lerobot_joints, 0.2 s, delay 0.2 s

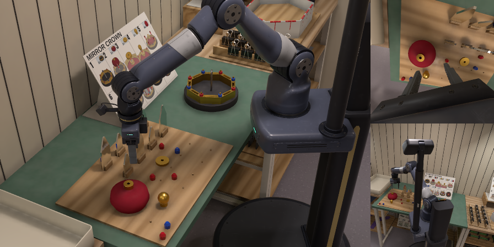R joints -28 54 59 0 68 28, 565 272 172, -1 -1 -100, 0 -100 1, 60. Torso joints 578. Base. Camera 455 1448 1119, -3 -81 -59, -100 4 -1
{"j1.pos": -28.2, "j2.pos": 53.8, "j3.pos": 58.9, "j4.pos": 0.0, "j5.pos": 68.0, "j6.pos": 28.2, "grip.pos": 54, "t1.pos": 578.3, "forward.pos": 0.0, "left.pos": 0.0, "turn_left.pos": 0.0}

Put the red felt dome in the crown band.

{"j1.pos": -29.9, "j2.pos": 62.4, "j3.pos": 50.6, "j4.pos": 0.2, "j5.pos": 67.2, "j6.pos": 29.8, "grip.pos": 54, "t1.pos": 578.3, "forward.pos": 0.3, "left.pos": 0.0, "turn_left.pos": 0.0}
